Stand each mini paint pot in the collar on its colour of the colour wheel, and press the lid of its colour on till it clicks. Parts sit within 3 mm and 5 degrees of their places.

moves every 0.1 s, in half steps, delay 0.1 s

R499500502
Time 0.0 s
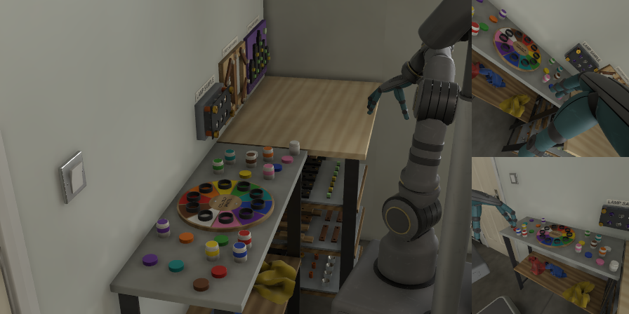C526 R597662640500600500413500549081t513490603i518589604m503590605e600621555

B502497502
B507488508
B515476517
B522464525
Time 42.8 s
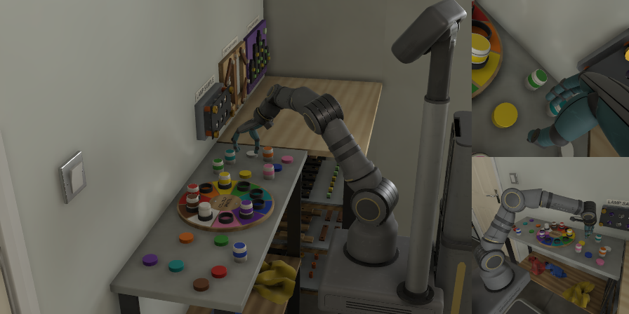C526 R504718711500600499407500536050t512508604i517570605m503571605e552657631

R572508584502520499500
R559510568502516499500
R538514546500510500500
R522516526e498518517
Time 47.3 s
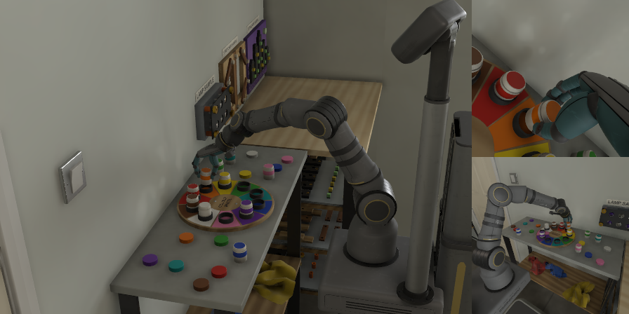C526 R469722673490599503407490535028t512519604i519558605m503561605e551652612

Rt504522494i499487496m500491497
Rt503520495i499488497m501492498
Ri499488497
Rt501520495
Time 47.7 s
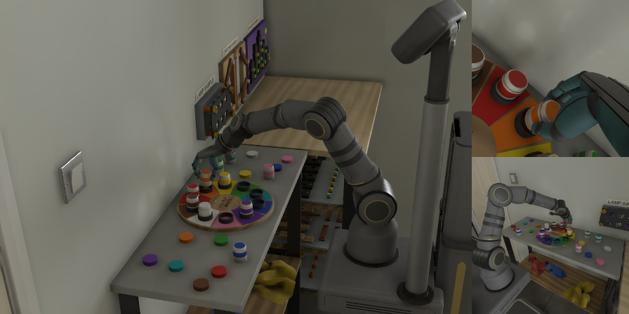C526 R469722673490599503407490535029t513518604i518559605m503560605e550652612

hold
Rt502522493i499487496
R501498502t502524492i499485495m500491497
Rt502525492
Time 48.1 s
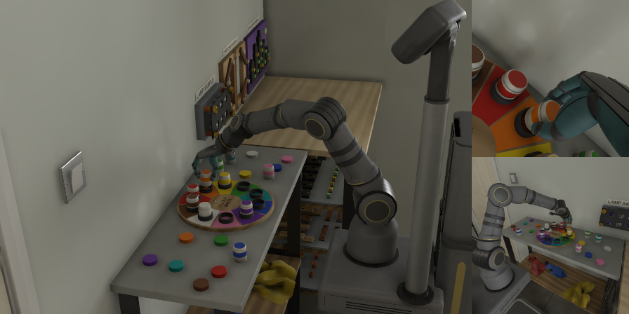C526 R469722673490599503407490535029t513519604i518559605m503560605e550652612

Rt502528491i500483495m501489497
Rt502529490i500482495
hold
Rt502527491i499483495
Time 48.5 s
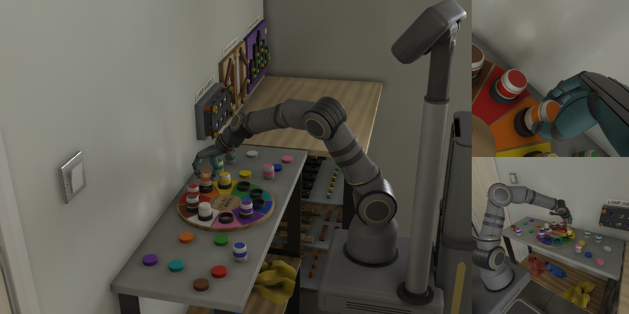C526 R469722674490599503407490535028t513519604i519559605m504560606e550652612

R500500500503500500500t503525492i498485495m500490496
R497500497t503523493i498486496m500491497
R499504496504500502500t503521494i499487496
R499508496503500500500t502521494i499488497m500492498
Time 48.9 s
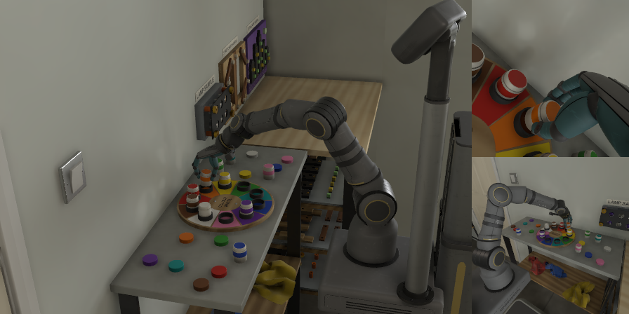C526 R469722673490599505407489535028t513519605i517559605m503560605e550652612

R499512498500500497500
R496514501498500491500t501522493i499487496
R495516504494500487500m501492497
R495516504494500484500
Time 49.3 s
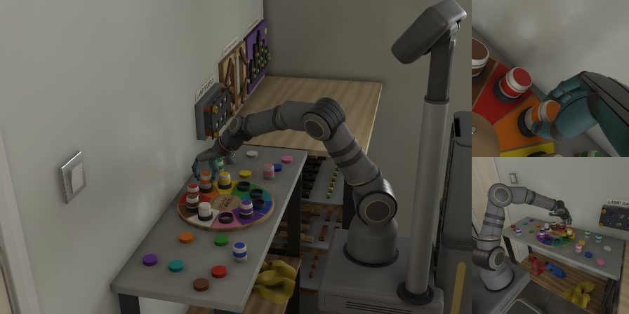C526 R469724673493600505407491535029t513519604i517559605m503560606e549652612

R497514503494500487500t501523493i500485496m501491497
R498512501t502526492i500484496m501490497
R498508501t501513497i500492498m500495499
Rt501500500i499500500m499500500
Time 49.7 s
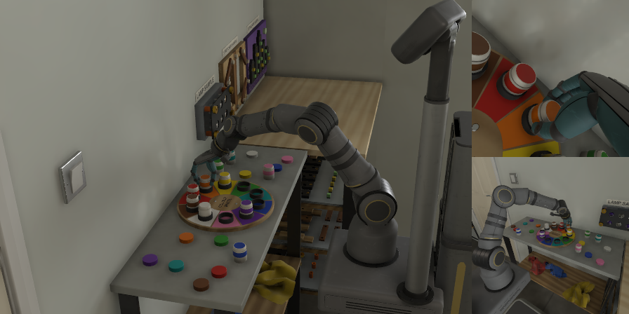C526 R469727673500600502406499535028t513519604i518559605m504560605e545655612

Rt500499500i499501500m500501500
Rt500499500i499502500m500502500
R501498502t500499500i500502500m500502500
Rt500498500i500503500m500503500
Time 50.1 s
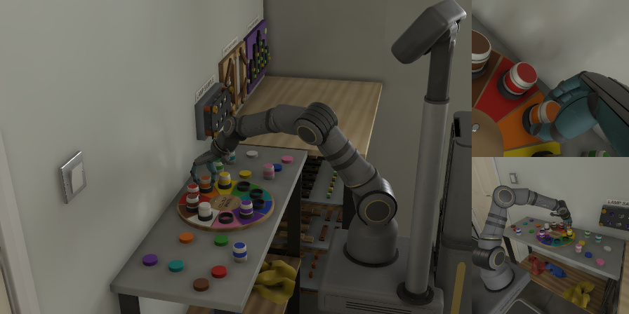C526 R468727673500600501406499535033t513516605i517561606m503562606e545656612

Rt500491500i500508500m500508500
Rt500492500m500506500
Rt499495500
hold
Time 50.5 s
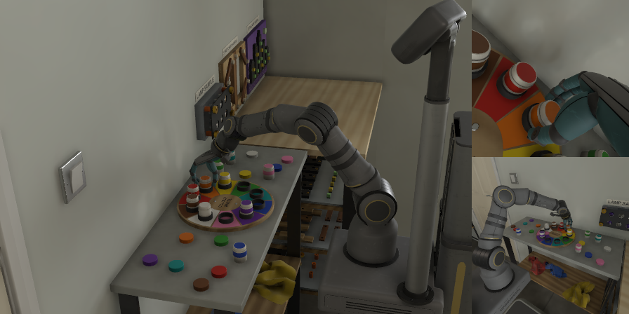C526 R469727673500600501406499535047t513509605i517568606m503569606e545655612

R500488500
R500466500
R504450517500498500500t500499500i500501500m500502500
R512450549500494500500
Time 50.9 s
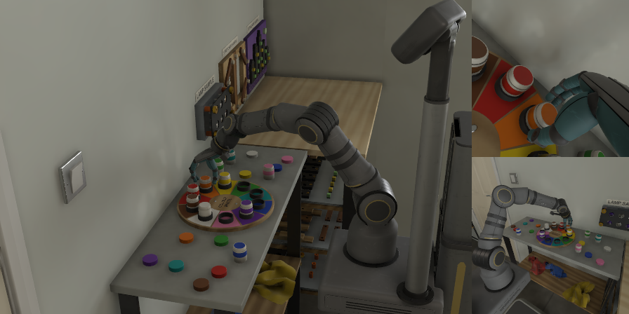C526 R469724673500600501406499535048t513509605i517569605m503569606e545655612

R521464582499490498500
R525480606499486498500
R527492615500484500500
R530500618498484501500
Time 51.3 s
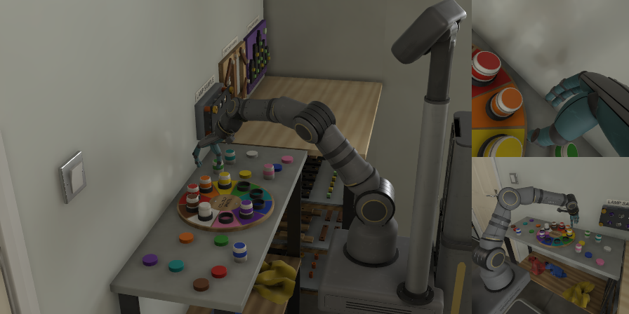C526 R472718687500600501404500529050t513508605i517570605m503571606e544657619

R528506606498486501500
R523510590498490501500
R517514564500492500500
R510516541
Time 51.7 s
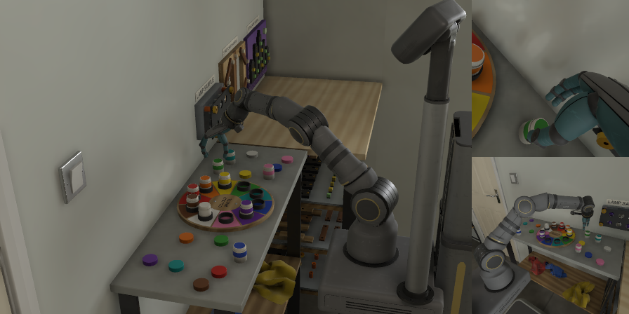C526 R477719705500600500402500521050t513508605i517570605m503571606e542666634

R505514519
hold
R500504500
hold
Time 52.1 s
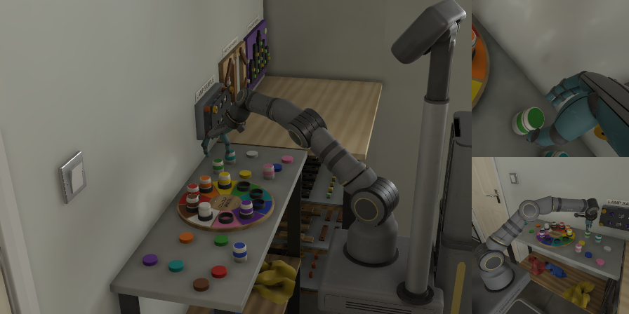C526 R478721709500600500402500520050t513508605i517570605m503571606e542670639

hold
hold
R500518500e492506496
R500536500
R500548500
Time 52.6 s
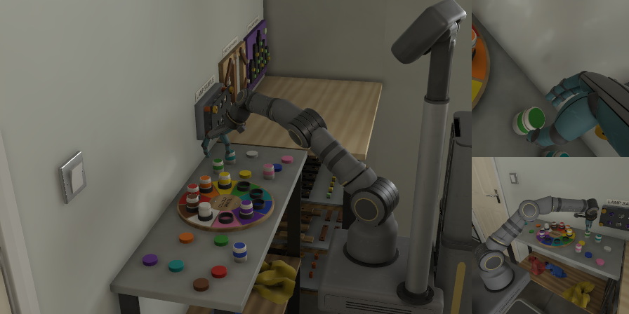C526 R478722709500600500402500520050t513508605i517570605m503571606e542670638

R500544500t500502500i500498500m500497500
R502532499t500508500i500492500m500491500
R500518500t500512500i500488500m500488500
R500508500t500511500i500489500m500489500
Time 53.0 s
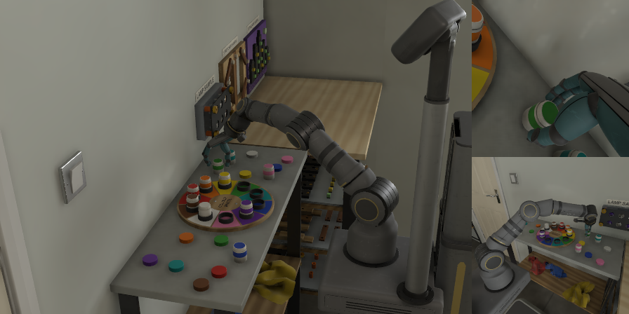C526 R478730709500600500402500520046t513510605i517568606m503568606e541672638

Rt500504500i500494500
R501490502t501506499i500495499m501497499
R504476499500498500500t502523493i500486495m501493496
R511458488499488498500t504536485i499477491m501488494
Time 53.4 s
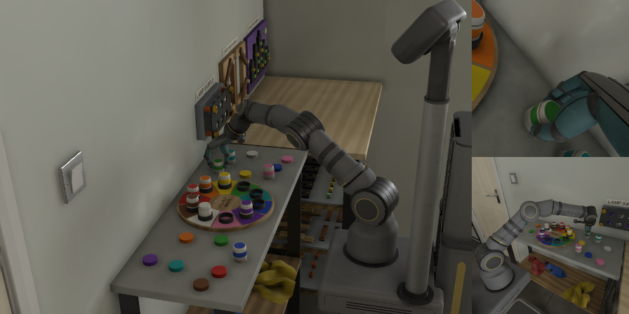C526 R478730709500600500402500520032t513516605i517560606m503560606e541672638

R521446472500478497500i499478492m500488495
R539448450501466494500t503535485i499476491m500486495
R555458429499458493500i500476492m501486496
R564474414501454492500t502533487i501477492m501487496
